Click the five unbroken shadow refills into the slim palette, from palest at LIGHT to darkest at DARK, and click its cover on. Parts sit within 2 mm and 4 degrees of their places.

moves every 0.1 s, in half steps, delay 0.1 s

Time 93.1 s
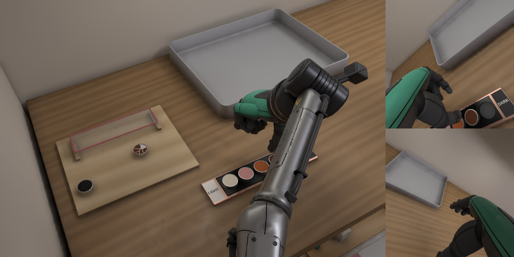C546 R598562373499600500472500596096t515488623i521606624m504606625r487607622l472604602e687538356 L527627363500600500550500413022t515479625i515428625m507457574r490460566l479461560e508583261

L414492481500464500500
L414498481500462500500
L414500481499462502500
L413500482499462502500
L413500482500462503500
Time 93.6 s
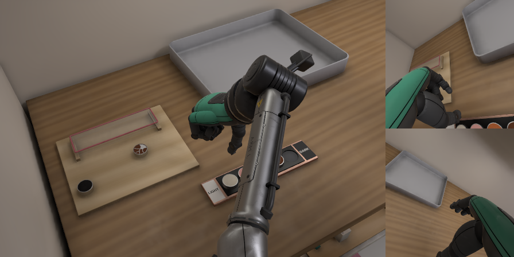C546 R597562373499600500472500596096t515488623i521606624m504606625r487607622l472604602e687538356 L504625359501600500575499434021t515479625i515428625m507457574r490460566l479461560e509588258

L414500481500464503500
L414500481499464502500
L413500482500462500500
L415498484499462502500
L416498482499462502500
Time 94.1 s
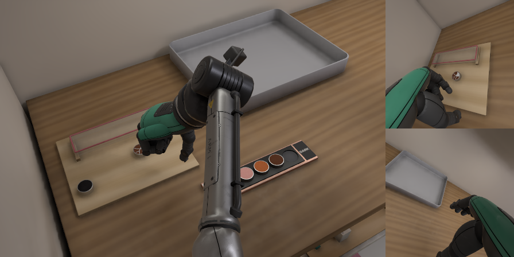C546 R597562373499600500472500596096t515488623i521606624m504606625r487607622l472604602e687538356 L481625354501600500593499463021t515479625i515428625m507457574r490460566l479461560e508586260

L414500481500464503500
L414500481500464503500e498476523
L413504482499462502500e499474532
L416506485500464500500
L428510486502468501500
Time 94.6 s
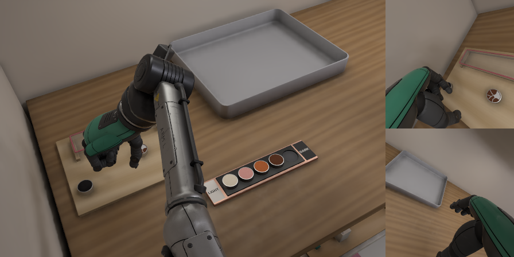C546 R597562373499600500472500596096t515488623i521606624m504606625r487607622l472604602e686538356 L458626349501600500600499497021t515479625i515428625m507457574r490460566l479461560e508579267

L440510487500474503500
L459510492499482502500
L476506495499490502500
L490504497
L497500498502498501500
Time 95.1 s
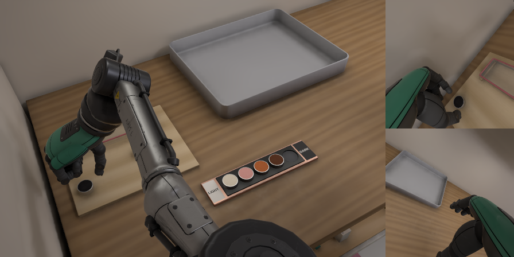C546 R597562373499600500472500596096t515488623i521606624m504606625r487607622l472604602e686538356 L447628347500600500599500514021t515479625i515428625m507457574r490460566l479461560e509575273

L500498500
hold
L500502500
L497508498
L495516496
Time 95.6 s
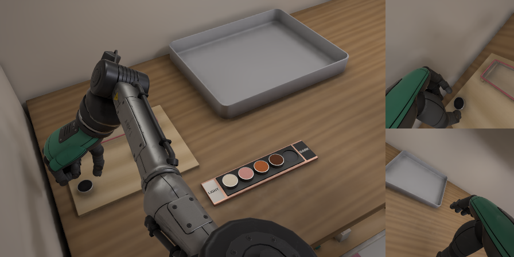C546 R597562373500600500472500596096t515488623i521606624m504606625r487607622l472604602e686538356 L446629347500600501599500515021t515479625i515428625m507457574r490460566l479461560e508576273

L495522496
L497528498
L498526499
L500522500
L502514501499500502500
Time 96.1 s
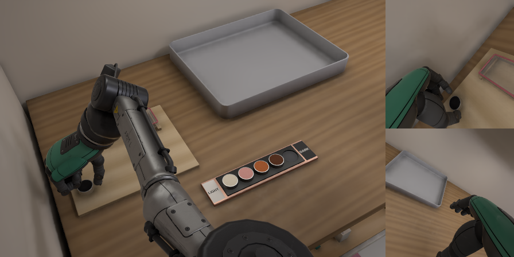C546 R597562373500600500472500596096t515488623i521606624m504606625r487607622l472604602e686538356 L445635346500600501599500515021t515479625i515428625m507457574r490460566l479461560e508577273

L500510500
L500504500
hold
hold
L501500496t500494500i499505500
L501498496
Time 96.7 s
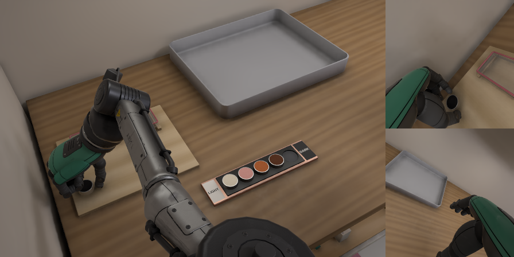C546 R597562373499600500472500596096t515488623i521606624m504606625r487607622l472604602e686538356 L445637346500600500599500515020t515478625i515429625m507457574r490460566l479461560e508577273

Lt500494500i500505500
L501496498t500494500i500506500
L501488498t500497499i500503499
L500478500t500493498i501507498m500500499r500500499l500500499
L503468502500502500500t501489497i502511497m500500497r500500497l500500497
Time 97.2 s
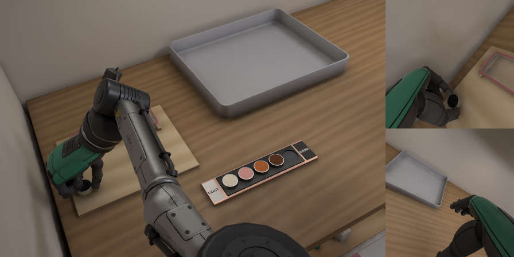C546 R597562373500600500472500596096t515488623i521606624m504606625r487607622l472604602e686538356 L445635346500600500599500515013t515473625i515433625m507457574r490460566l479461559e508577272

L509462502t501488497i502511497
L519466502500506500500t501488497i502512497m500500497r500500497l501500497
L534472505500512500500m500500497r500500497l501499498
L560480510501522498500m500500497l501499498
L585486514498532499500m500500497r500500497l500500498
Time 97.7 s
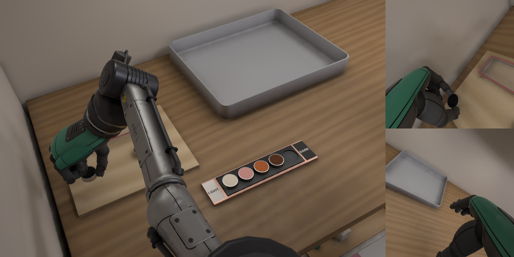C546 R597562373500600500472500596096t515488623i521606624m504606625r487607622l472604602e686538356 L453627347500600500600500505012t515472624i516434625m507457569r490460561l479460555e508578267

L598494516498538499500
L600498517500538500500m500500497r500499497l500500498
L601502516501538498500
L601502516500538497500m500500497l500499498
L600500517498538499500m500499498r499499498
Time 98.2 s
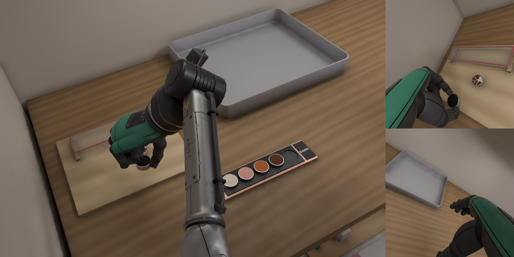C546 R597562373500600500472500596096t515488623i521606624m504606625r487607622l472604602e686538356 L479626351499600500596501472012t515472624i515434625m507457565r490459558l479460552e508588259

L600498517498536499500
L601500516500536497500
L601500516500538497500t502488497m500499499r500498499l500499499
L600500517500538497500
L600500517501538498500
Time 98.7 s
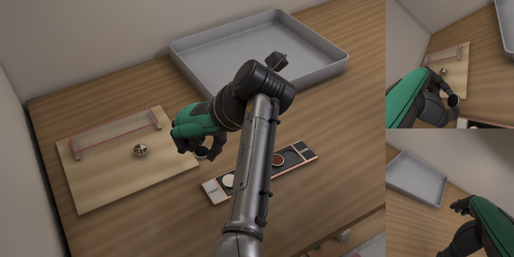C546 R597562373500600500472500596096t515488623i521606624m504606625r487607622l472604602e686538356 L505626356499600500581500441013t516472624i515434625m507455563r490457556l478458551e509589258

L598500516501538498500
L601502516500538497500
L600506517498538499500
L598512516500536500500e496466525
L585518514501532498500
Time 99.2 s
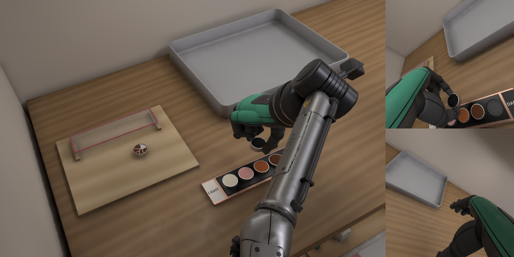C546 R597562373500600500472500596096t515488623i521606624m504606625r487607622l472604602e686538356 L531627360499600500557501418013t516472624i515434625m507455563r490457556l478458551e508582262

L569520512500526497500
L548516509500518497500
L531514506501512498500
L514508501
hold
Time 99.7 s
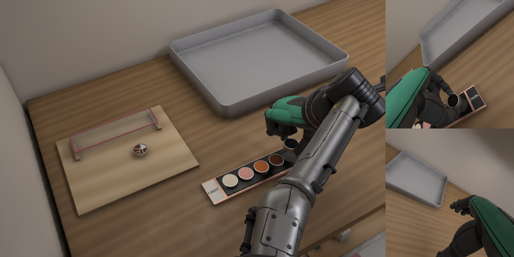C546 R597562373500600500472500596096t515488623i521606624m504606625r487607622l472604602e686538356 L543631362499600500544500410013t516472624i515434625m507455563r490457556l478458551e508577267

hold
hold
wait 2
L501504498
L501510496
L501514496
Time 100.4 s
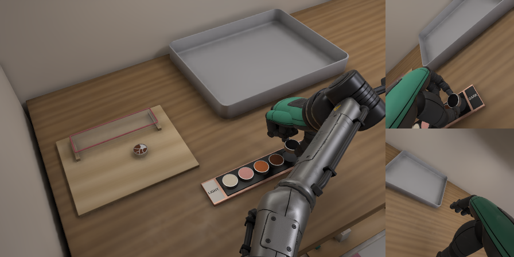C546 R597562373500600500472500596096t515488623i521606624m504606625r487607622l472604602e686538356 L543632362500600500544500410013t516472624i515434625m507455563r490457556l478458551e508578266

L501516498
L501516498
L501514498
L500510500
L500506500
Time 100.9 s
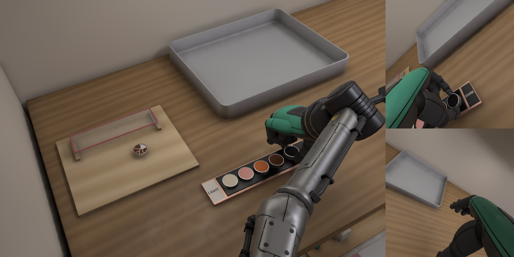C546 R597562373500600500472500596096t515488623i521606624m504606625r487607622l472604602e686538356 L543636361500600500544500410013t516472624i515434625m507455563r490457556l478458551e508578266

hold
hold
Lt501494499i501506499
Lt500501500i500501500
L500498500i500499500
Lt500501500i500498500
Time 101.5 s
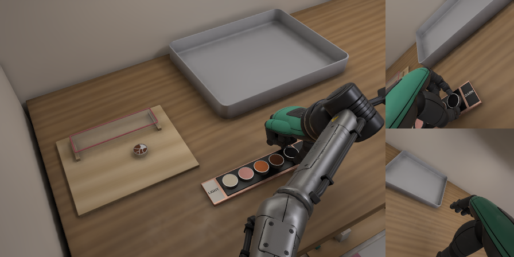C546 R597562373500600500472500596096t515488623i521606624m504606625r487607622l472604602e686538356 L543636361500600500544500410015t516474625i515433625m507455563r490457556l478458551e508579266

L500498500t500502500i500498500
L500496500t500503500i500497500
L500488500t500504500i500497500
L499482502m500501505r500502504l500502504
L493482512m500501506r500501504l500501503
